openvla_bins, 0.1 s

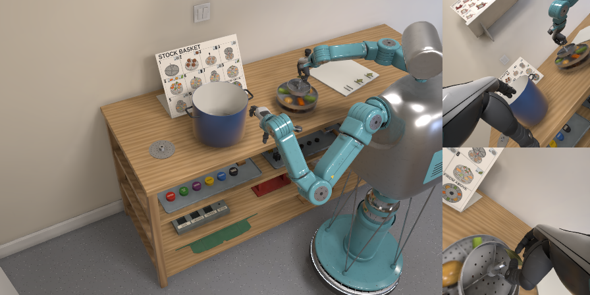R 380 -332 1976, -4 69 72, -23 -71 67, 7, tips 17 31 106, 18 61 108, 6 44 69. L 143 -77 1556, -14 44 89, 30 87 -38, 96, tips 15 12 123, 21 -106 124, 4 -106 125. Base. Camera 2128, 3 -71 -70

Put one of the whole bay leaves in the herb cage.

128 131 130 128 129 129 13 128 128 128 128 128 128 128 128 128 128 128 128 128 128 128 255 128 128 128 128 128 128 128 128 128 128 128 128
